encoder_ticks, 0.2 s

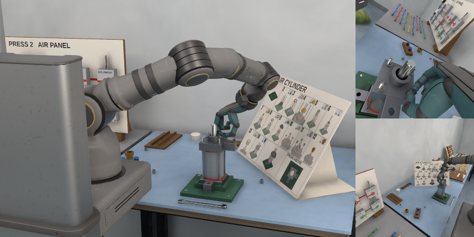R joints 82 62 62 79 -17 79 -90, 402 -231 948, -16 6 -98, 40 92 -1, 1, tips 16 29 90, 16 47 91, 5 37 57. Torso joints 582. Base. Camera -973 -618 1414, 90 35 -27, 35 -94 -2
2987,2752,2752,2946,1857,2947,1028,1,16,29,90,16,47,91,5,37,57,582,0,0,2048

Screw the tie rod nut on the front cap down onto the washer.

3142,2634,2756,3171,1966,2633,1254,0,18,54,72,22,23,71,5,37,55,582,0,0,2048
